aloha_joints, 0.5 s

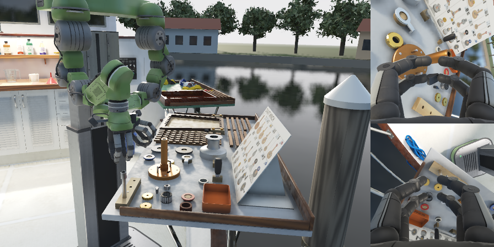R joints 11 -24 85 54 117 152 -55, 462 -270 190, 0 0 -100, -94 33 0, 17, tips 18 -16 147, 18 17 147, -18 17 147, -18 -17 147. L joints -80 -37 67 63 66 142 12, 321 -5 140, 73 45 -52, 65 -21 73, 9, tips 18 16 129, 18 -9 128, -18 -15 130, -18 18 131. Torso joints 846. Base. Camera 1178 -772 549, -64 72 -28, 74 67 2
[-1.391, -0.645, 1.173, 1.092, 1.160, 2.481, 0.211, 0.07, 0.018, 0.016, 0.129, 0.018, -0.009, 0.128, -0.018, -0.015, 0.130, -0.018, 0.018, 0.131, 0.190, -0.427, 1.487, 0.938, 2.038, 2.651, -0.959, 0.13, 0.018, -0.016, 0.147, 0.018, 0.017, 0.147, -0.018, 0.017, 0.147, -0.018, -0.017, 0.147, 0.846, 0.000, 0.000, 0.000]

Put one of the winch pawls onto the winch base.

[-1.515, -0.384, 1.100, 0.560, 0.976, 2.542, -0.265, 0.07, 0.018, 0.017, 0.128, 0.018, -0.009, 0.128, -0.018, -0.010, 0.128, -0.018, 0.010, 0.128, 0.190, -0.427, 1.486, 0.938, 2.039, 2.651, -0.959, 0.13, 0.018, -0.016, 0.147, 0.018, 0.016, 0.147, -0.018, 0.016, 0.147, -0.018, -0.017, 0.147, 0.846, 0.000, 0.000, 0.000]
